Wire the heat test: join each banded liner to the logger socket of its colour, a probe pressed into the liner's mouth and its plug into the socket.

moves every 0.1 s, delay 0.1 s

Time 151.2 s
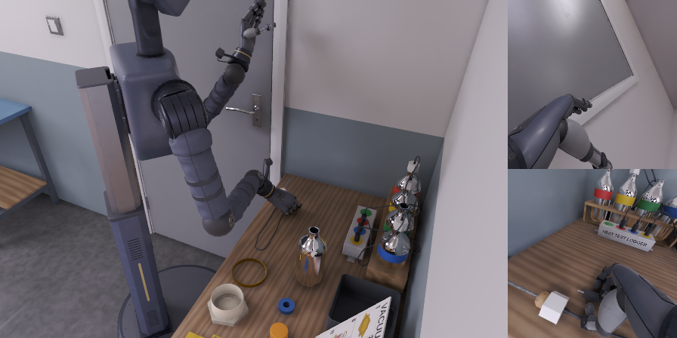C534 R533746542517591539592500460014t517526606i517567608m506543574r490540566l478540559e473686459 L511571580577436495533547418096t515512623i521394624m504394625r487393622l472396602e447674601

Ri500495500
Rt500502500i500495500
Rt500502500i500495500
Rt500503500i501495500
R500500500t500501499i501498499r500500499
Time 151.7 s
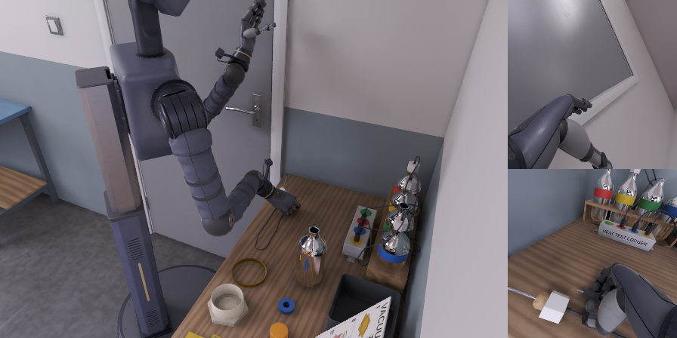C534 R533746542517591539592500460008t518530607i518560608m506543574r490540566l478540559e473686459 L511571580577436495533547418096t515512623i521394624m504394625r487393622l472396602e447674601

R500497500t500506498i501494497m500500498r500500497l501500498
R500494500t500509497i501492496m500500497
R500490500t500505498i500495498m500500497r500500497l501500497
R500487500m500500497r500500497
R500486500m500500497l500500498
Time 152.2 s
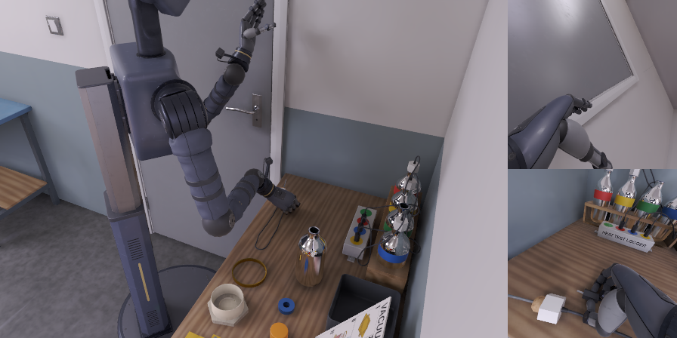C534 R533743542517591539592500460005t517531607i518559607m507543571r491540563l479540557e473686459 L511571581577436495533547418096t515512623i521394624m504394625r487393622l472396602e447674601

R499486500m500500497r500500497l500500498
R500488500m500500497l500500498
R500491501
R500495501i501495498m500500497r499501498l500501498
R500498500
